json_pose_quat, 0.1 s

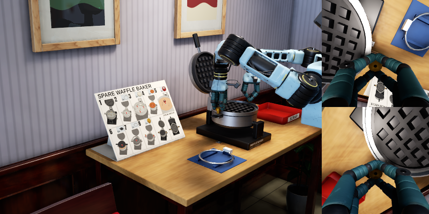R 498 -131 177, 0 1 -100, 71 71 0, 0, tips 20 -1 129, 19 5 131, -19 2 129, -19 -4 130. L 500 125 178, 0 0 -100, -35 94 0, 0, tips 19 6 130, 19 -6 130, -19 -7 130, -19 5 130. Base. Camera -495 1502 664, 68 -68 -28, -71 -71 1
{"right": {"position": [0.498, -0.131, 0.177], "rotation": [0.002, -0.384, -0.923, -0.002], "gripper": 0.000, "thumb": [0.020, -0.001, 0.129], "index": [0.019, 0.005, 0.131], "middle": [-0.019, 0.002, 0.129], "ring": [-0.019, -0.004, 0.130]}, "left": {"position": [0.500, 0.125, 0.178], "rotation": [0.001, 0.180, -0.984, -0.001], "gripper": 0.000, "thumb": [0.019, 0.006, 0.130], "index": [0.019, -0.006, 0.130], "middle": [-0.019, -0.007, 0.130], "ring": [-0.019, 0.005, 0.130]}, "base": [0.000, 0.000, 0.000]}

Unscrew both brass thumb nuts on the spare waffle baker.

{"right": {"rotation": [0.002, -0.392, -0.920, -0.002], "gripper": 0.020, "thumb": [0.019, -0.023, 0.131], "index": [0.019, 0.023, 0.131], "middle": [-0.019, 0.023, 0.131], "ring": [-0.019, -0.023, 0.131]}, "left": {"position": [0.500, 0.125, 0.179], "rotation": [-0.003, 0.176, -0.984, -0.001], "gripper": 0.022, "thumb": [0.019, 0.024, 0.131], "index": [0.019, -0.025, 0.131], "middle": [-0.019, -0.025, 0.131], "ring": [-0.019, 0.024, 0.131]}}
